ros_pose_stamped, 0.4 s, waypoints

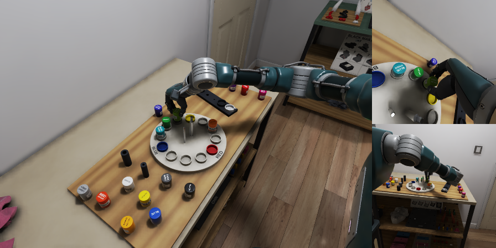R 611 -177 78, 0 -1 -100, 99 -13 1, 22, tips 14 27 124, 24 65 126, 6 65 125, -10 42 56, -22 42 51. Base. Camera 233 289 609, 42 -57 -71, -82 -58 -1
pose: {position: {x: 0.6113, y: -0.1773, z: 0.0779}, orientation: {x: 0.751, y: 0.660, z: 0.000, w: 0.004}}
gripper: {position: 0.0221}
thumb: {thumb_x: 0.0145, thumb_y: 0.0275, thumb_z: 0.1237}
index: {index_x: 0.0237, index_y: 0.0646, index_z: 0.1259}
middle: {middle_x: 0.0056, middle_y: 0.0647, middle_z: 0.1247}
ring: {ring_x: -0.0104, ring_y: 0.0421, ring_z: 0.0563}
little: {little_x: -0.0219, little_y: 0.0418, little_z: 0.0513}
base: {forward: 0.0000, left: 0.0000, turn_left: 0.000}

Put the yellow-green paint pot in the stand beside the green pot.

pose: {position: {x: 0.6116, y: -0.1774, z: 0.0696}, orientation: {x: 0.751, y: 0.660, z: 0.003, w: 0.001}}
gripper: {position: 0.0077}
thumb: {thumb_x: 0.0183, thumb_y: 0.0539, thumb_z: 0.1141}
index: {index_x: 0.0213, index_y: 0.0482, index_z: 0.1206}
middle: {middle_x: 0.0061, middle_y: 0.0536, middle_z: 0.1195}
ring: {ring_x: -0.0101, ring_y: 0.0420, ring_z: 0.0564}
little: {little_x: -0.0214, little_y: 0.0414, little_z: 0.0516}
base: {forward: -0.0001, left: -0.0002, turn_left: 0.000}
